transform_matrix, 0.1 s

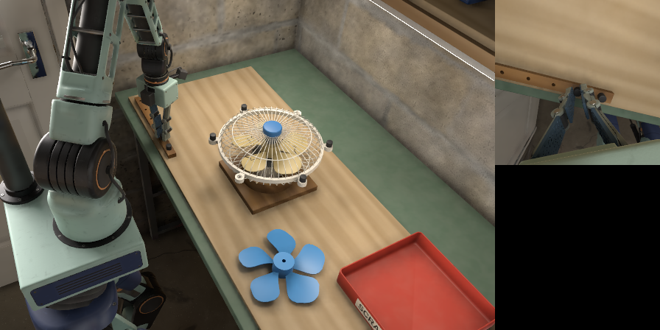R 291 358 49, 0 0 -100, 50 -86 0, 14. Base. Camera 7 -619 913, 36 61 -70, 88 -47 5
matrix: 0.864 0.503 -0.002 0.291 0.503 -0.864 0.001 0.358 -0.002 -0.002 -1.000 0.049; gripper: 0.014
base: 0.000 0.000 0.000

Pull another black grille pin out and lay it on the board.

matrix: 0.864 0.503 -0.002 0.291 0.503 -0.864 0.001 0.358 -0.001 -0.002 -1.000 0.046; gripper: 0.000
